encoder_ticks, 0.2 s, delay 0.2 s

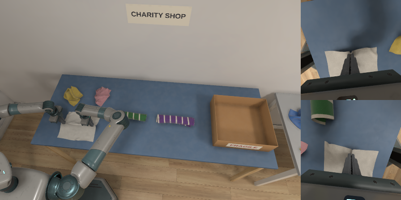R joints 88 27 -106 102 84 -74 -13, 579 -98 865, 0 0 -100, -100 1 0, 2. L joints 83 33 -100 104 81 -78 -18, 580 141 865, 0 0 -100, 100 -1 0, 2. Torso joints 733. Base. Camera -3 -655 2245, 53 7 -85, 10 -100 -2
3046,2353,841,3211,3002,1212,1903,2,2994,2421,916,3231,2966,1155,1842,2,733,0,0,2048

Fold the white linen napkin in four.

3100,2365,865,3237,3056,1175,1920,6,3036,2424,956,3243,3019,1099,1823,5,734,0,0,2048
